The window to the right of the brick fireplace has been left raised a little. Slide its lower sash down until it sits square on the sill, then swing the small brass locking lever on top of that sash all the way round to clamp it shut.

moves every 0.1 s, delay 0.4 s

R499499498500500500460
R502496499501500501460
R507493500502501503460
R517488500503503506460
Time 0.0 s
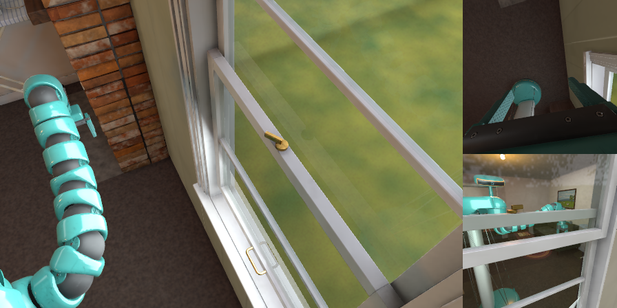C554 R372736434500600499590500544110e396678385

R526484499504505510460
R536478498505507513460
R542474496505508515460
R545472493506509515473
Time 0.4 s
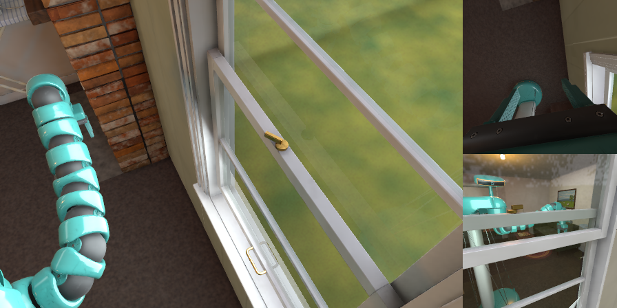C554 R376733434496600502590503543067e401679384

R545471491507509515500
R545470489507509513500
R544469488507509512500
R543468486508510510500
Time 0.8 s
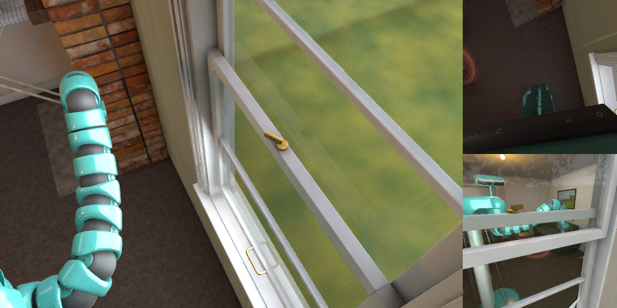C554 R393724433476596511592519533000e422679376

R544467485509511507500
R544466484510511505500
R543466483510511503500
R542467481509512501500
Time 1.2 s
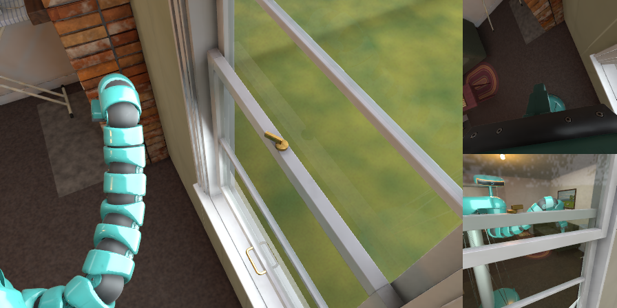C554 R412711429462589526592532523000e442678364

R542466480509513499500
R542466480509514497500
R542466479509515496500
R541466479509516495500
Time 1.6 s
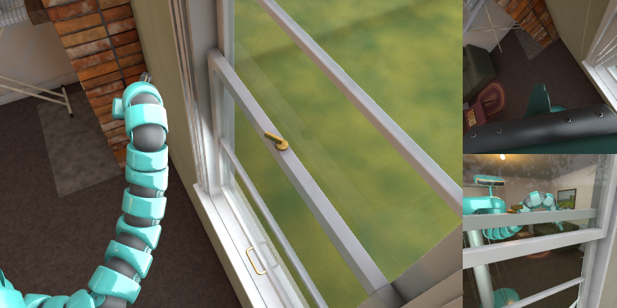C554 R431696422464582544593534512000e454676351

R541469479508517494500
R539470480508517494500
R538472481507517493500
R538474482506518493500e502489478
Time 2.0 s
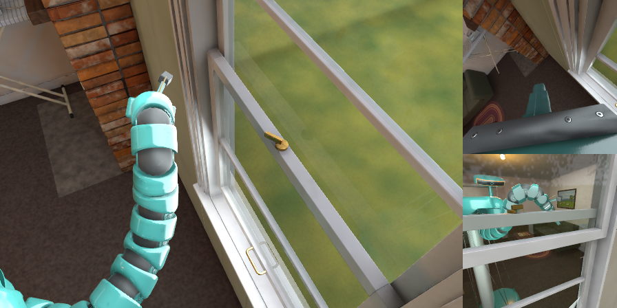C554 R449682414480577561596529495000e461672338

R538475483506518493500e499492483
R539477484506517493500e499496490
R540478485506517492500e498499495
R540479486505518492500e496500500
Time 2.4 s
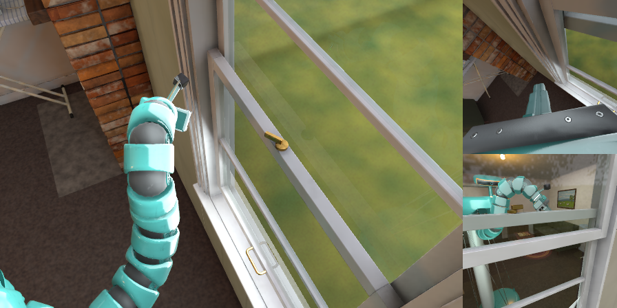C554 R466670406505570571594521473000e462668328

R539479486505518492500e496501504
R539479487505517491500e496502508
R539479488505517490500e494503512
R537479487504518490500e492503516
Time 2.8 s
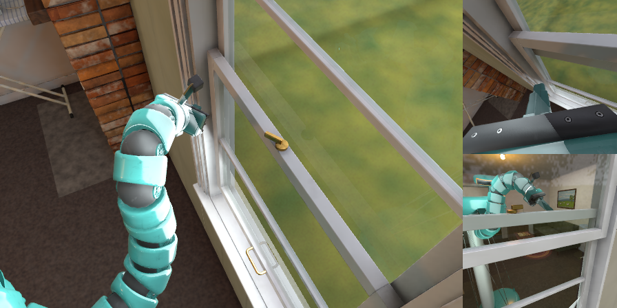C554 R484661400530562572586515451000e461666325

R533480487503518491500e490504519
R529482486503518491500e489504521
R526484485502518491500e487506522
R521487483501519491500e483508524
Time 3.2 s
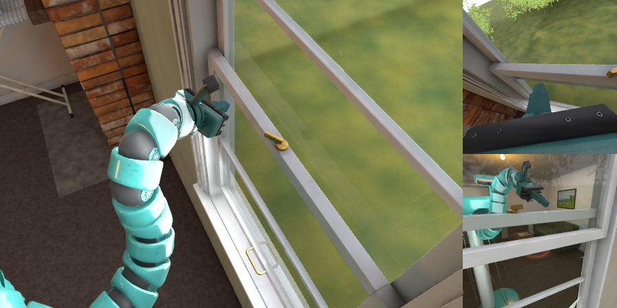C554 R501652395555552565573508432000e459667329

R515490482501519492500e481509526
R508494481500518493500e480510525
R502498481499517495500e479510524
R498501484499513497500e482509522
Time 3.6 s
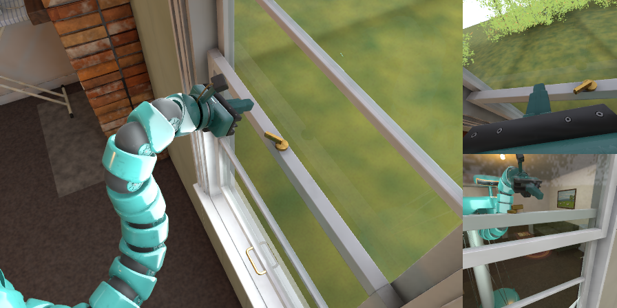C554 R513646388576542550553504416000e453669338

R497502489499509499500e487507517
R497503494e494504510
hold
hold
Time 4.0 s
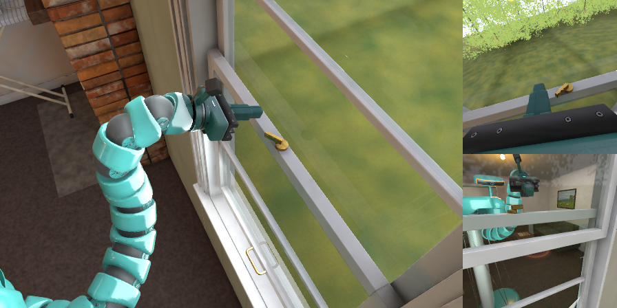C554 R515644381588536531533501406000e445672347

hold
hold
hold
R498499499
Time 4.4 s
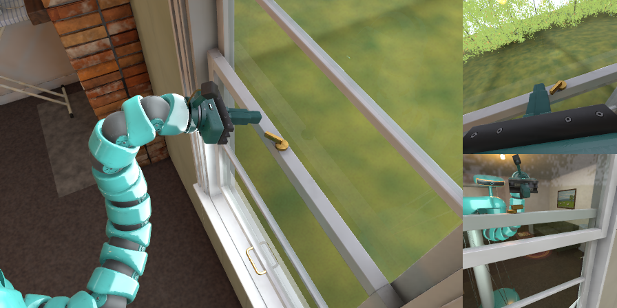C554 R515645379589536527529500404000e443673349

R497498498
hold
hold
hold
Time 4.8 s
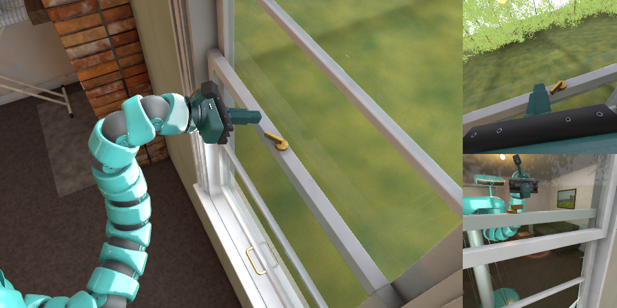C554 R515645379589536527529500404000e443673349

R505502502500501500500e504504508
R511505504e506508514
R513514505500501499500e503516519
R512521504500502499500e499522521
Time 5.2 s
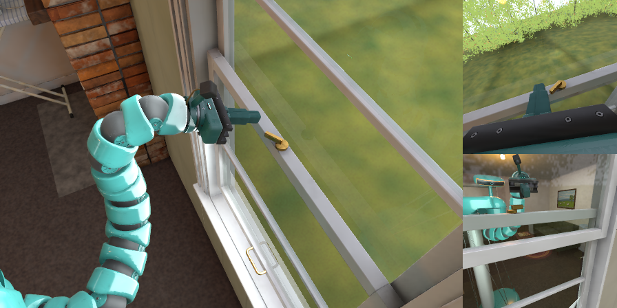C554 R515645379589536527529500404000e443673349

R506523502e495523520
R501521500e493521514
R499521498e491520509
R500523497e492521510
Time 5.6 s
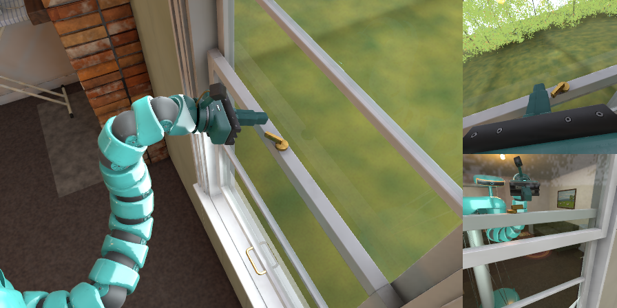C554 R520651382590536526528500404000e443678356

R500528498e492523513
R499530498
R499529498
R499527498
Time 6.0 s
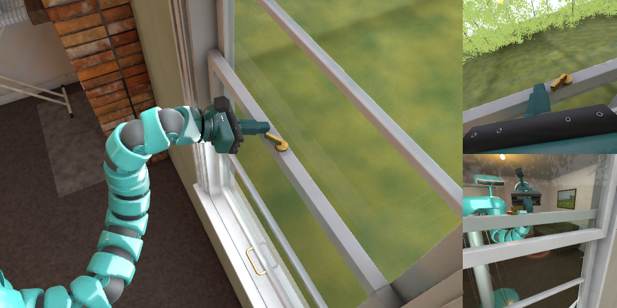C554 R521659382590534526528500404000e439686361

R500523498
R499518498
R499514498
R499513498
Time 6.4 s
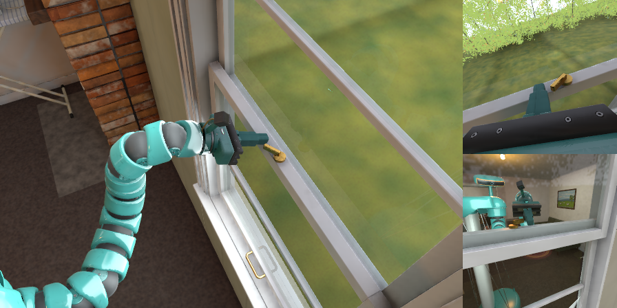C554 R521670382591534526528500404000e434695365

R499512498
R499511498
R499509498
R500510498
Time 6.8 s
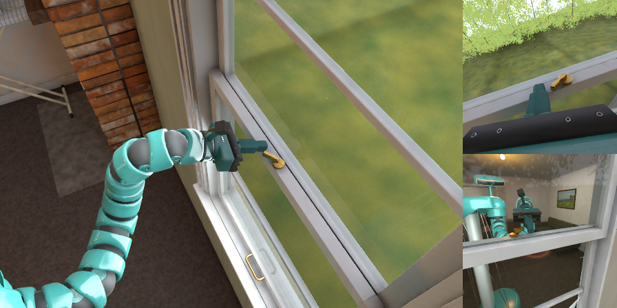C554 R521675382591534526527500404000e432699366

hold
hold
R500503497
R499497496
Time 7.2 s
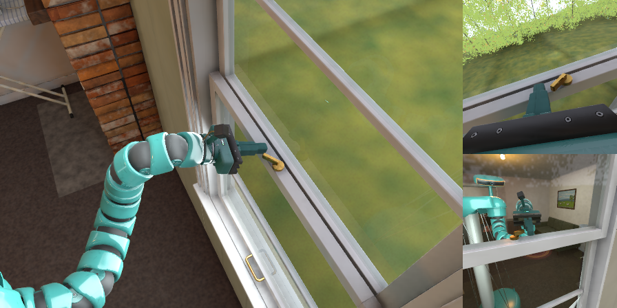C554 R520676382591532526528500404000e431701366

R498495491
R497494486
R494495482
R494497482500500501500
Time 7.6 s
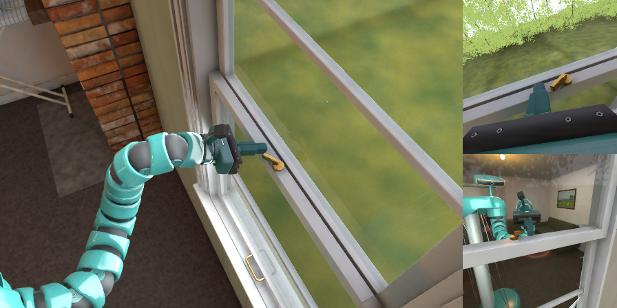C554 R521676382590534526528500404000e432700366

R496497483
hold
hold
hold
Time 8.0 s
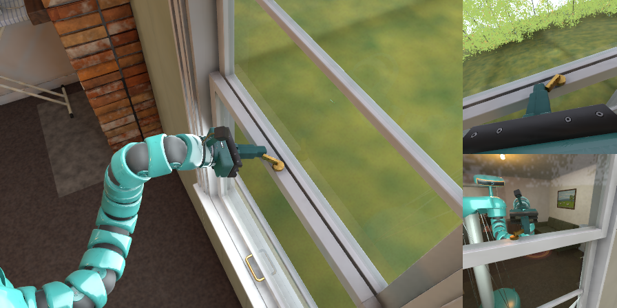C554 R519675378590536527529499404000e431697365

R499497483500500500500
R498497473500497499500
R500497469500496499500
R504497471500496500500
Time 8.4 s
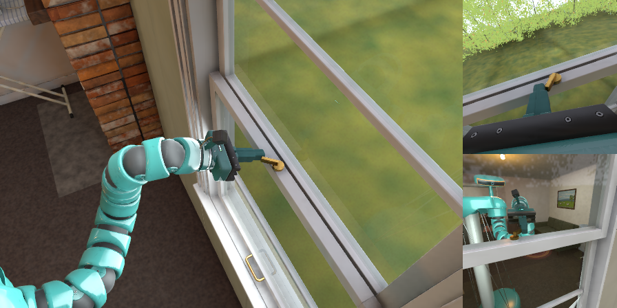C554 R519675377589536527529500404000e431697365

R508497475500496500500
R510498476500496499500
R513498478500496499500
R516498480500497499500
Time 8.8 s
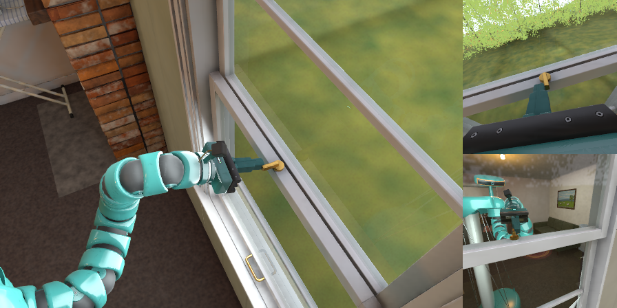C554 R518675368587536534536500407000e433695360

R517499484501497500500
R518499488501497500500e525509479
R518500493500497499500e526509481
R517500496500497499500e523508482
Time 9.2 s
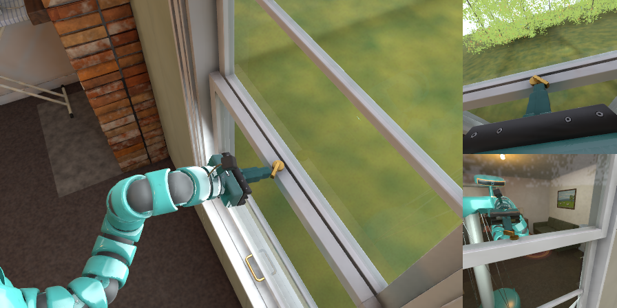C554 R523675363583536542545499411000e440695352

R512500498500498500500
R509501498
hold
hold
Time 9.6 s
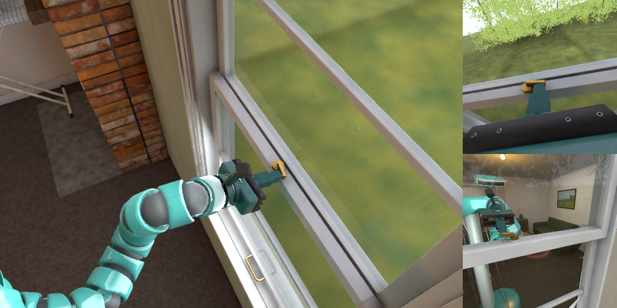C554 R528675362580536548551499414000e449697344

R498498494
R489494490501501500540
R477484487501501499540
R469476486501500498540e481480510
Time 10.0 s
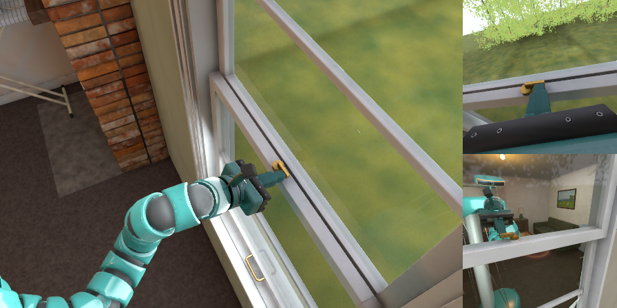C554 R529675362580536549552500415000e451698342

R468471486501500497540e477475509
R472475487501500498540e476474506
R478480490501501498540e479478505
R485486492501500499540e485486501
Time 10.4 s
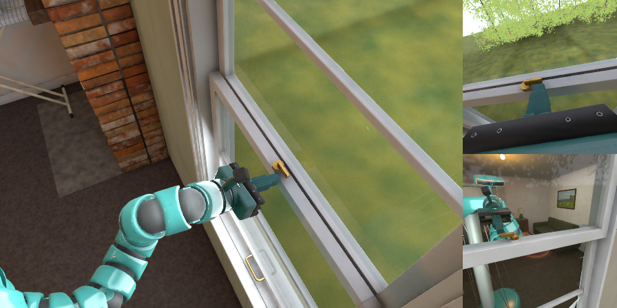C554 R522670357581534548551500414000e446692346

R491493495500500500540
R496496498500500500531
hold
hold
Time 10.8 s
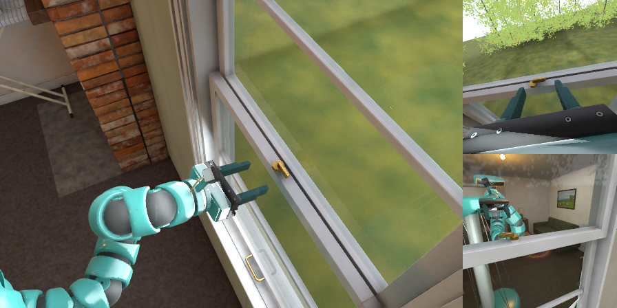C554 R513662353582531549552500414079e437683348

hold
hold
R499499498
hold
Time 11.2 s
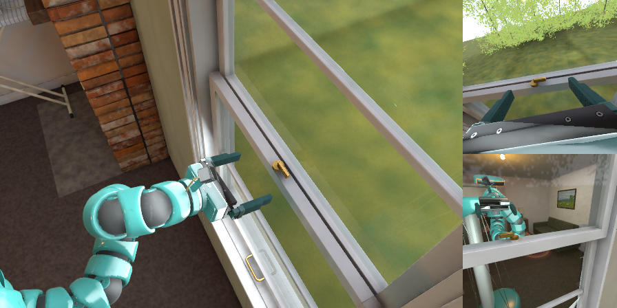C554 R512661353581531549552500414110e436682348

R499498498
hold
hold
hold
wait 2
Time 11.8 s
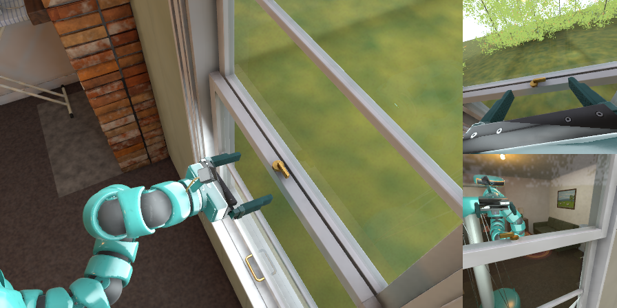C554 R512661353581531549552500414110e437682347

hold
hold
hold
hold
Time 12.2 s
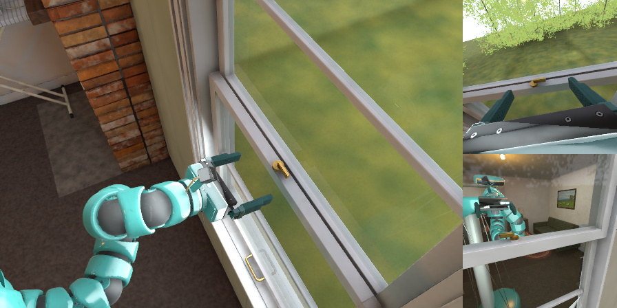C554 R512661353581531549552500414110e437682347

hold
hold
hold
hold
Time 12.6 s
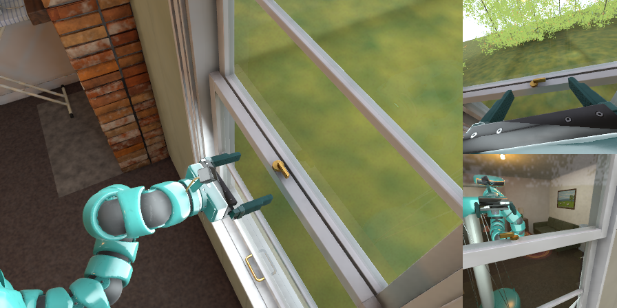C554 R512661353581531549552500414110e437682347

done
